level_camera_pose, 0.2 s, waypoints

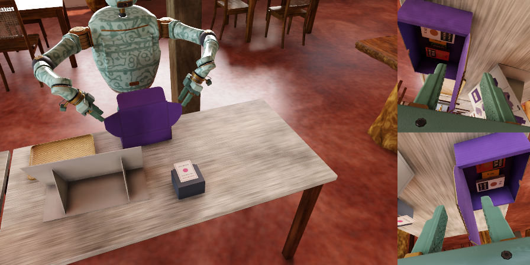R -432 794 1083, 54 82 19, -34 0 94, 45. L -70 796 1213, -53 83 -18, 34 2 -94, 45. Base. Camera 1020, 1 63 77, 100 -1 0
R392699521554582519466500594045 L482699553447583482534502406045 B500500500

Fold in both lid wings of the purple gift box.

R396704521554582519465502594045 L479704552448583480535500406045
